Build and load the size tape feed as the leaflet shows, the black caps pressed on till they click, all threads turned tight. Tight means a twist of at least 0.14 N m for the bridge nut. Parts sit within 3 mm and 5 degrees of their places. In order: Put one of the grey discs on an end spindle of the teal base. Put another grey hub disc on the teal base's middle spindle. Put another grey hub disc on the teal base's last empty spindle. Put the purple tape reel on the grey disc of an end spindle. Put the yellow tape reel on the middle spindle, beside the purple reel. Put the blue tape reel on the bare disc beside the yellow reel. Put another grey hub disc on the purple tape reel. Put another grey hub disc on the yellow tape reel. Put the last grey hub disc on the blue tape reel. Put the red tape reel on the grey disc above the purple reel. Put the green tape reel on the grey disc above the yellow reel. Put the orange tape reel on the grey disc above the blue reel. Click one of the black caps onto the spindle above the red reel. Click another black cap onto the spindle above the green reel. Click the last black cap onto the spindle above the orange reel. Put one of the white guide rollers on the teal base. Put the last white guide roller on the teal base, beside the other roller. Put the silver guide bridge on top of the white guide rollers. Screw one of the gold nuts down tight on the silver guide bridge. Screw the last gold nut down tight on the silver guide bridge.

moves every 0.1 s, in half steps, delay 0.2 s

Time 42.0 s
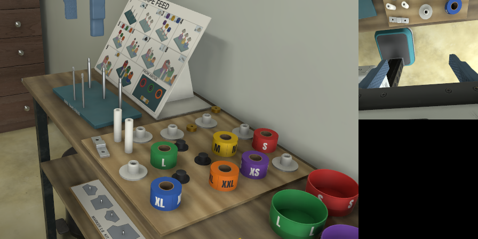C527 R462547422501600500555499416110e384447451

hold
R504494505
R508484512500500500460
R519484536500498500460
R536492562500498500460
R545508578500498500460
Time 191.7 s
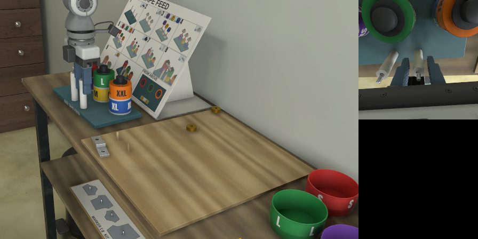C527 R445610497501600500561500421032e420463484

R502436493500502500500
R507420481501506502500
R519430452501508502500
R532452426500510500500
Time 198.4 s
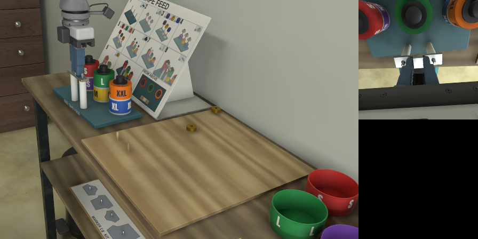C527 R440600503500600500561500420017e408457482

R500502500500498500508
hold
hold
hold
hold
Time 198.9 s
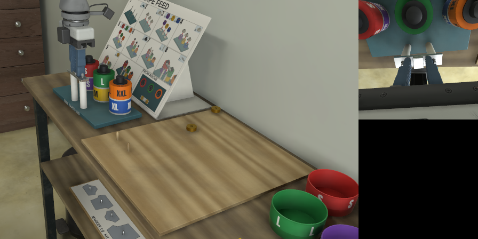C527 R440600503500600500561499421025e409457482

R502484499500498500500
R508468498500492500500
R532460488500480500500
R559464480501470502518
R577478477501464502500
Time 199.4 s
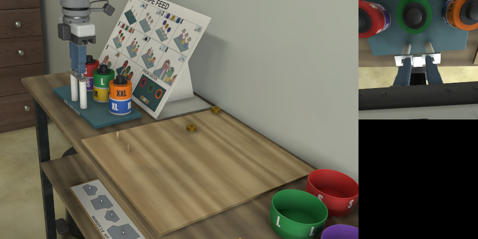C527 R441597503500600500563499423025e406455480

R580490474500464500500
R582496473500464500500
R584500473500462500500
R584502473499462498500
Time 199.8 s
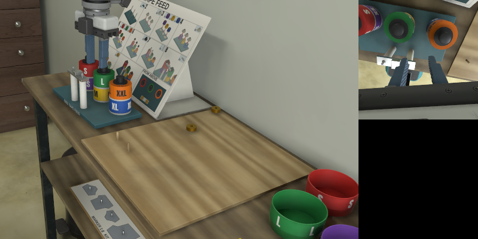C527 R456592497500600500581500441041e410456475

R582500473499464498500
R582502473500464500500
R584506473500462500500
R582514475500462500500
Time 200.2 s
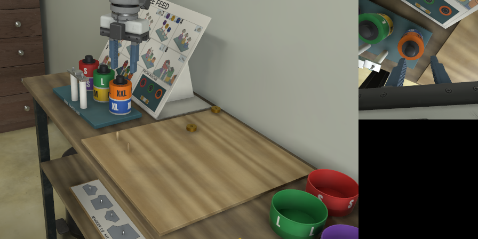C527 R474591491500600500594500465043e419460473

R579522476501464498500
R576532475501464498500
R574538476500464500500
R570546477500464500500
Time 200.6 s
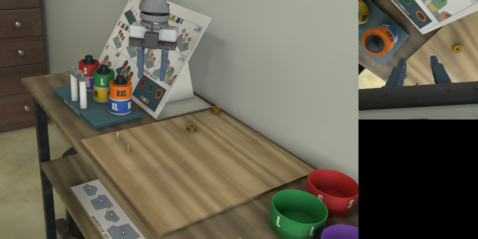C527 R492594485500600500600500493043e431467471

R566552478499464498500
R561552480499464498500
R555548481499468498500
R542536487502476499500
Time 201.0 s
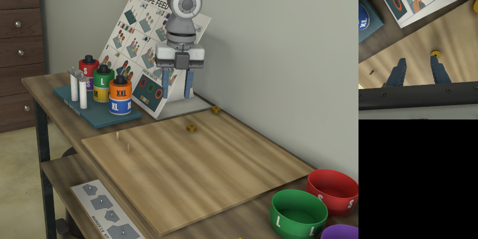C527 R507604480500600500598500521043e444479469

R527522492502484499500
R511510495
hold
hold
